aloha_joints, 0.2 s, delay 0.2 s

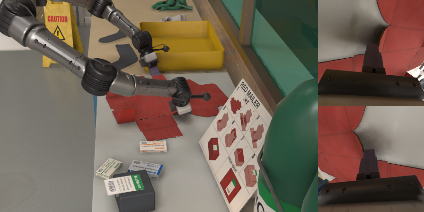R joints 63 34 -83 57 103 -53 0, 652 -235 848, 15 48 -86, 23 -87 -44, 0. L joints 58 35 -85 91 56 -48 76, 570 114 847, 35 -36 -87, 18 -88 44, 0. Torso joints 394. Camera 413 -1868 1827, 8 86 -50, 100 -8 1
[1.010, 0.615, -1.476, 1.583, 0.975, -0.837, 1.331, 0.00, 1.106, 0.593, -1.451, 1.001, 1.806, -0.932, 0.003, 0.00, 0.394]

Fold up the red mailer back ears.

[0.973, 0.581, -1.424, 1.563, 0.987, -0.727, 1.353, 0.01, 1.069, 0.584, -1.383, 1.035, 1.890, -0.937, 0.017, 0.00, 0.394]
